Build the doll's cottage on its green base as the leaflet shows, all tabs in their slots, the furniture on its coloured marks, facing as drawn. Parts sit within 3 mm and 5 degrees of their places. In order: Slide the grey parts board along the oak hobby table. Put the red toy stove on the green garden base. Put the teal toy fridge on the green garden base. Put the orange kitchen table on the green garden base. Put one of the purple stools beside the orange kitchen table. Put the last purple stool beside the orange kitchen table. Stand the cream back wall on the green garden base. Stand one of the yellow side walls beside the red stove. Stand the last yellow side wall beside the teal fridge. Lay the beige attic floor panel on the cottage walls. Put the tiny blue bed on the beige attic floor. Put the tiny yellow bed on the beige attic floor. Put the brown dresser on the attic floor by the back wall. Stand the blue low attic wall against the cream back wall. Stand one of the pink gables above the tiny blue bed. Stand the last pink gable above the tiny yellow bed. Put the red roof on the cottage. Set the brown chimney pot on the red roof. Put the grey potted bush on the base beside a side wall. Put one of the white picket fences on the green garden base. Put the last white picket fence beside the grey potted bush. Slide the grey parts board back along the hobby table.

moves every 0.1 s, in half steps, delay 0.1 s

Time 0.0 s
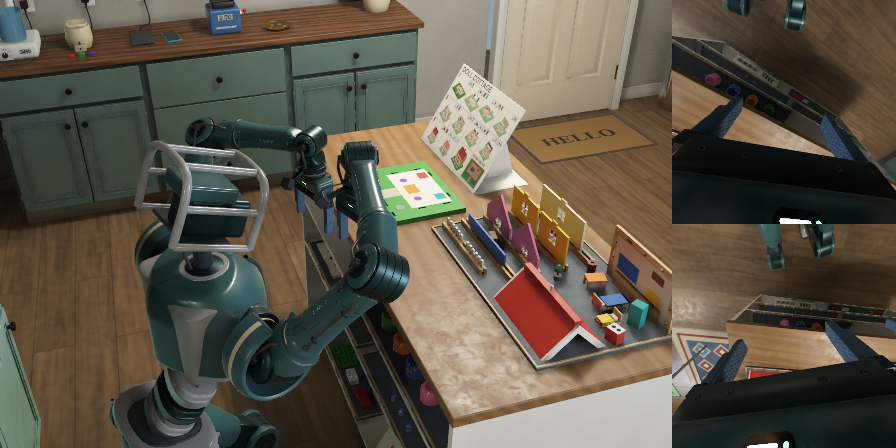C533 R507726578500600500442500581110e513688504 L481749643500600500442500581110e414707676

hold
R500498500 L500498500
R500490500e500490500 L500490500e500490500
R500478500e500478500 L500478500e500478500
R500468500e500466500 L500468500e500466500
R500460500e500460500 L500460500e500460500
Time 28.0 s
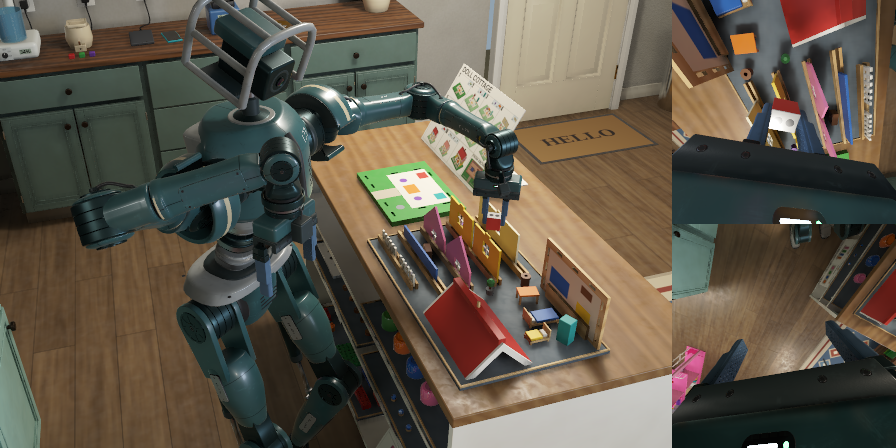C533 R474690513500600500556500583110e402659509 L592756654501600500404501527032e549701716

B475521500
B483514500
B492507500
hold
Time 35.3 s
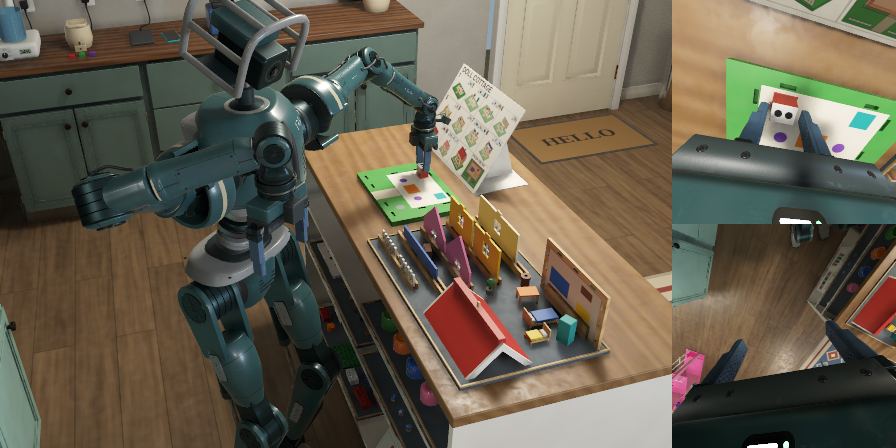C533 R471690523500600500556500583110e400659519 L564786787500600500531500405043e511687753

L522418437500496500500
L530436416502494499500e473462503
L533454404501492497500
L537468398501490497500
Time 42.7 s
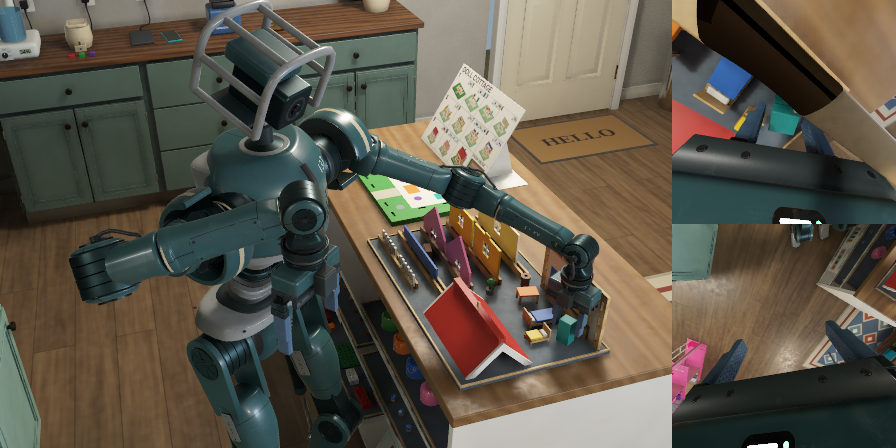C533 R485690474500600500556500583110e413659470 L628792588500600500568500427049e569721632

L500500500500500500460
L500500500500500500460
L500500500500500500460
L500500500500500500465
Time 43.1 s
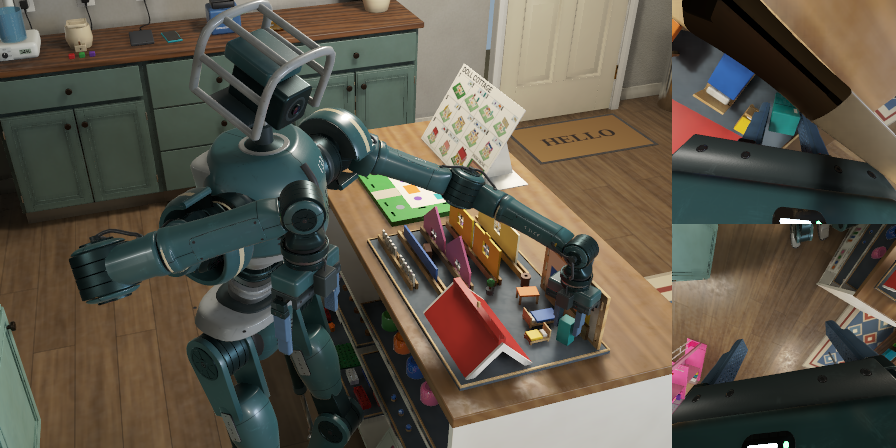C533 R485690474500600500556500583110e413659470 L628792588500600500568500427032e569721632

hold
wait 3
L500486500
L500470500
L500444504499508498500
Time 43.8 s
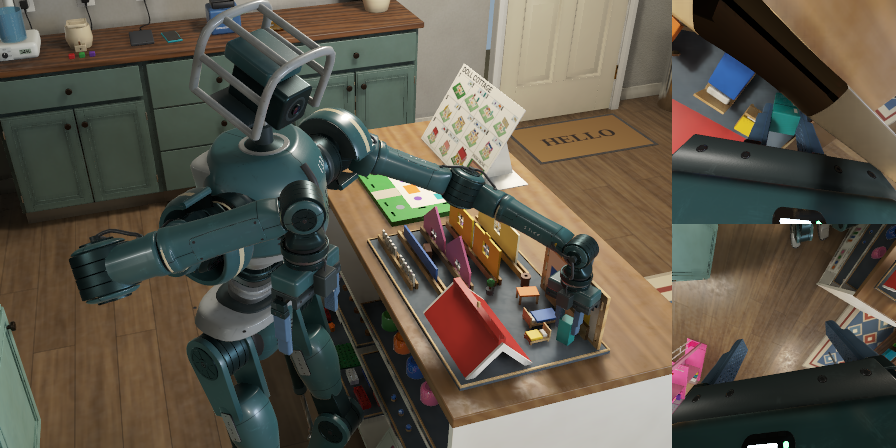C533 R485690474500600500556500583110e413659470 L628790588500600500568500427031e569720633

L498426510500516500500
L494420516500526500500
L493424519501534502500
L491434524501538502500
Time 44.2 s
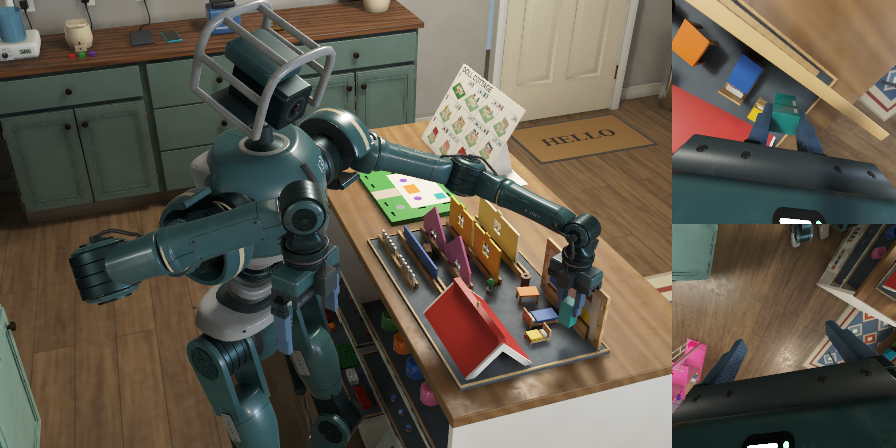C533 R485690474500600500556500583110e413659470 L627775591501600499557499418031e571714641

L490440526500538500500
L489446529500538500500
L489446529500538500500
L490448531501538502500
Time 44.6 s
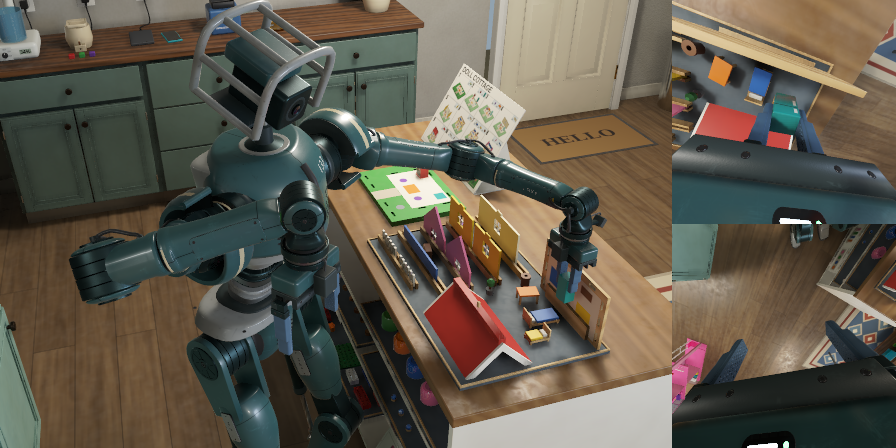C533 R485690474500600500556500583110e413659470 L625761597501600499529499404031e570709649

L489448534501538502500
L488446536500538500500
L486446537500536500500
L485448535500532500500
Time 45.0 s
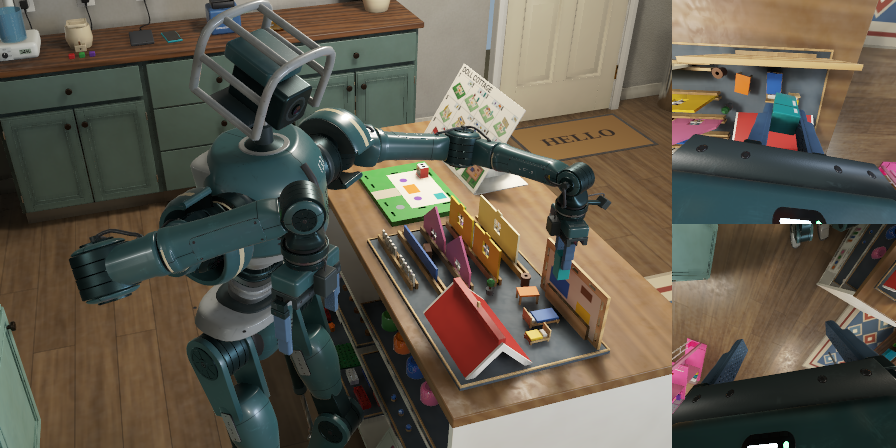C533 R485690474500600500556500583110e413659470 L622750604501600499502499400031e569705657

L488454532501526502500
L490464526501518502500
L495474518500512500500
L498486510500506500500
